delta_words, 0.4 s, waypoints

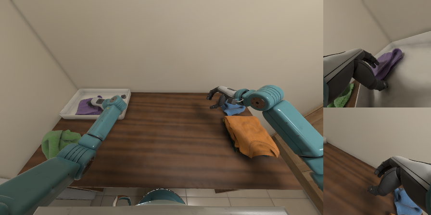R 254 400 388, -34 93 16, 0 -17 99, 41, tips 15 19 124, 21 75 125, 4 75 125. L -398 515 451, -46 86 22, 85 50 -17, 58, tips 15 -10 124, 21 -83 125, 4 -83 125. Base. Head 0 49. Camera 1352, 0 75 66, 100 0 0

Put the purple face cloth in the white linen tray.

R right 0 close 1t500500500i500500500m500499500 L left 20 up 1 tipaway 0 close 1t499500500i500500500m500500500 E501500
